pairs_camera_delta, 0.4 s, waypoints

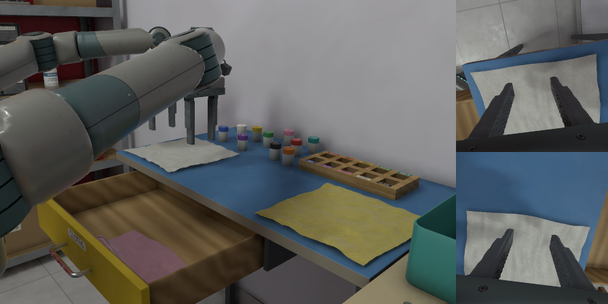R -74 -39 1117, -2 96 29, -76 17 -63, 60. L -206 -86 1262, -1 96 29, 76 -18 62, 60. Base. Camera 1155, 1 -95 -30

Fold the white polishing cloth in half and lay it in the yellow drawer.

R: position x=+3 y=-1 z=+6 rotation rx=+0.4 ry=+0.2 rz=-0.6 | L: position x=+2 y=-1 z=+5 rotation rx=+0.8 ry=+0.0 rz=-0.1 | base forward=+0 left=+0 turn_left=+0.0
